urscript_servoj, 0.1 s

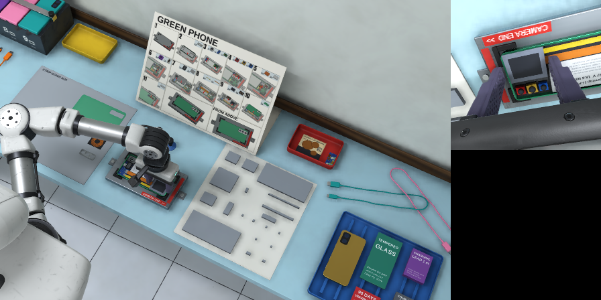R joints -48 101 82 124 76 90 103, 617 -101 41, -1 0 -100, -1 100 0, 54. Torso joints 503. Base. Camera -40 -593 1627, 46 21 -86, 47 -88 4
servoj([-0.8463, 1.7637, 1.4335, 2.1633, 1.3287, 1.5738, 1.7983])
rq_move(130)
set_torso([0.503])
set_base([0.000, 0.000, 0.0000])

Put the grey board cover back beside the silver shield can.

rq_move(209)
